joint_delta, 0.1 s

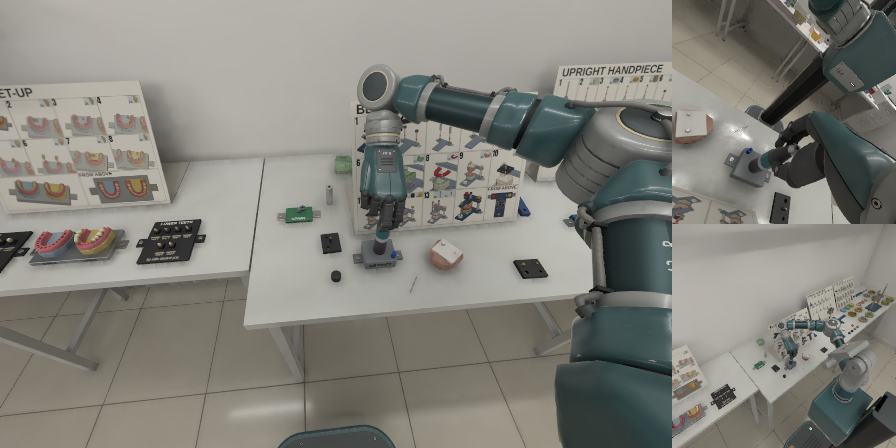R joints 100 36 -101 83 130 -110 -125, 469 -139 135, -5 2 -100, -100 7 5, 17, tips 15 30 124, 24 62 125, 6 62 125, -10 43 56, -22 41 51. Torso joints 560. Base. Head -6 49. Camera 132 -11 518, 65 -6 -75, -10 -100 0

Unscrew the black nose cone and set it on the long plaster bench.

R511475482501474466424500t499499500i500501500m500502500r500500500l501499501 B500500500
